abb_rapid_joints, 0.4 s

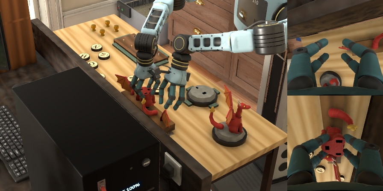R joints 86 1 -102 53 -86 78 -141, 554 -1 867, 0 -1 -100, 97 22 0, 26, tips 20 -19 128, 19 24 130, -19 24 130, -19 -24 131. L joints 110 37 -121 104 -103 70 -21, 538 190 935, 35 20 -92, 2 -98 -20, 28, tips 19 22 131, 19 -22 131, -19 -22 131, -19 22 131. Torso joints 688. Base. Camera 1100 1446 1931, -29 -77 -57, -94 35 -1
T_ROB_R: MoveAbsJ [86.0,1.3,-102.2,52.8,-86.3,78.2,-141.3], vmax, fine, tool0;
T_ROB_R: g_MoveTo 26.4;
T_ROB_R: Set_thumb [20.5,-18.7,127.6];
T_ROB_R: Set_index [18.6,23.9,130.4];
T_ROB_R: Set_middle [-18.6,23.7,130.4];
T_ROB_R: Set_ring [-18.6,-24.4,130.6];
T_ROB_L: MoveAbsJ [110.4,36.7,-121.2,104.2,-103.0,70.5,-21.5], vmax, fine, tool0;
T_ROB_L: g_MoveTo 28.0;
T_ROB_L: Set_thumb [18.6,22.2,131.1];
T_ROB_L: Set_index [18.6,-22.0,130.9];
T_ROB_L: Set_middle [-18.6,-22.0,130.9];
T_ROB_L: Set_ring [-18.6,22.0,130.9];
Set_torso [688.2];
Set_base [0.0,0.0,0.0];

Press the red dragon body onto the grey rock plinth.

T_ROB_R: MoveAbsJ [87.3,1.9,-101.6,54.1,-85.8,79.3,-140.7], vmax, fine, tool0;
T_ROB_R: g_MoveTo 11.5;
T_ROB_R: Set_thumb [18.5,10.4,111.6];
T_ROB_R: Set_index [18.6,-25.7,93.6];
T_ROB_R: Set_middle [-18.6,-25.7,93.7];
T_ROB_R: Set_ring [-18.6,25.7,93.6];
T_ROB_L: g_MoveTo 27.6;
T_ROB_L: Set_thumb [18.6,22.4,131.2];
T_ROB_L: Set_index [18.6,-21.6,130.8];
T_ROB_L: Set_middle [-18.6,-21.5,130.8];
T_ROB_L: Set_ring [-18.6,21.6,130.8];
